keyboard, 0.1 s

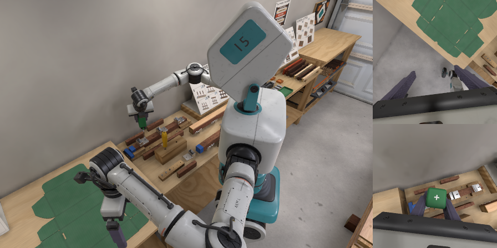R -261 811 1012, -15 86 48, 95 0 31, 42. L -184 662 339, 0 100 0, -2 0 100, 128. Base. Camera 1020, 0 64 77, 100 1 0

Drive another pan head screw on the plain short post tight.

R> r6 w1 x10
